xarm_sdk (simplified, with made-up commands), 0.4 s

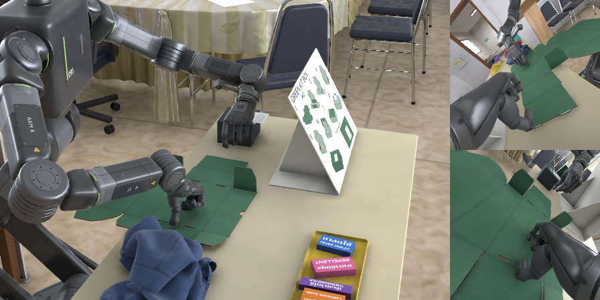R 363 -150 -1, 1 0 -100, 25 97 0, 30, tips 16 16 107, 16 78 108, 6 43 74, -10 40 66, -22 39 60. L 454 129 58, -7 -28 -96, 23 93 -29, 30, tips 16 -16 107, 16 -78 108, 6 -44 74, -10 -40 66, -21 -39 60. Base. Camera 625 -1453 869, -10 88 -46, 99 12 0
right.set_servo_cartesian([362.8, -149.9, -0.6, 179.9, 0.4, 165.8])
right.set_gripper_position(263)
right.move_thumb(15.9, 15.7, 106.9)
right.move_index(15.9, 77.6, 107.6)
right.move_middle(6.1, 43.3, 73.9)
right.move_ring(-9.8, 40.2, 66.1)
right.move_little(-21.6, 39.0, 59.7)
left.set_servo_cartesian([454.0, 128.7, 58.4, -163.1, -0.1, 165.8])
left.set_gripper_position(264)
left.move_thumb(16.3, -15.8, 107.0)
left.move_index(16.4, -77.6, 107.6)
left.move_middle(6.3, -43.7, 74.1)
left.move_ring(-10.0, -40.2, 66.0)
left.move_little(-21.4, -38.9, 59.6)
base.move(0.0, 0.0, 0.0)

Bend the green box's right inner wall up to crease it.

right.set_servo_cartesian([361.6, -151.1, -9.5, 180.4, 0.1, 165.8])
right.set_gripper_position(297)
right.move_thumb(14.8, 14.2, 107.8)
right.move_index(14.0, 83.4, 110.0)
right.move_middle(6.1, 43.4, 74.5)
right.move_ring(-10.3, 40.2, 66.2)
right.move_little(-20.8, 39.1, 59.7)
left.set_servo_cartesian([440.2, 155.3, 27.4, -173.6, -0.3, 165.6])
left.move_thumb(16.2, -15.7, 106.9)
left.move_index(16.5, -77.2, 107.6)
left.move_middle(6.2, -43.8, 73.6)
left.move_ring(-10.9, -40.2, 65.8)
left.move_little(-20.6, -38.9, 59.6)
